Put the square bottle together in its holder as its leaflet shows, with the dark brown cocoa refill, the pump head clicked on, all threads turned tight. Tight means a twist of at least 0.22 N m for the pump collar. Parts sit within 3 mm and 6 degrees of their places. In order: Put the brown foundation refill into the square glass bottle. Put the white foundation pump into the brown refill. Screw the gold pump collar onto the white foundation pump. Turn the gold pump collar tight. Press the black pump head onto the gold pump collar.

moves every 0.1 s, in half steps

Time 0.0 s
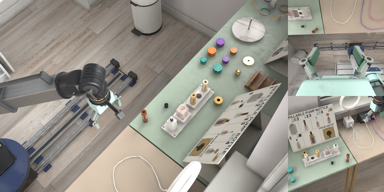C559 R444744376500600500434500425096e421696378

hold
B500502500
B500508500
B500517500
B500526500
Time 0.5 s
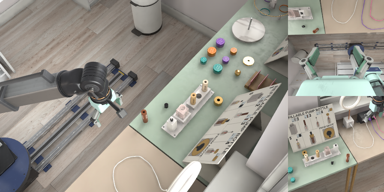C559 R446744378500600500434500425096e423696381

B501535500
B501543500
B500550500
B500556500
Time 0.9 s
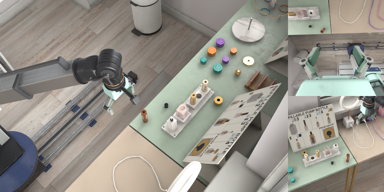C559 R458744391500600500434500425096e435696393

B501561501
B501566501
B501570500
B501572500
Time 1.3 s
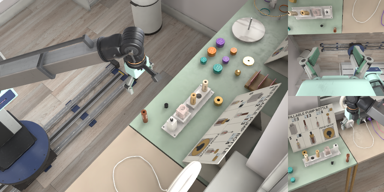C559 R476744411500600500434500425096e453696413

B501574500
B500575500
B501575500
B501573501
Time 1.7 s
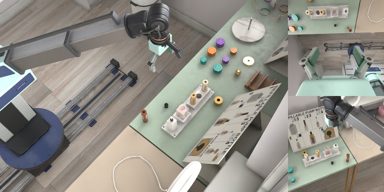C559 R496744434500600500434500425096e473696436

B501570501
B501566500
B501561500
B500556500
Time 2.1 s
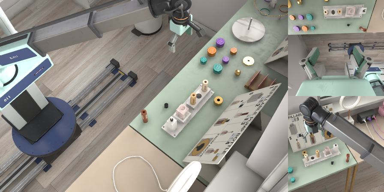C559 R515744454500600500434500425096e492696457

B500550500
B501543500
B501535500
B500527500
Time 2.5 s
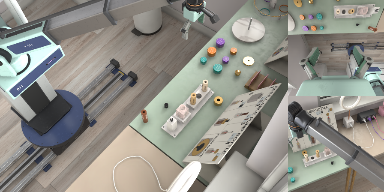C559 R526744467500600500434500425096e504696471

B500519500
B500510500
hold
hold
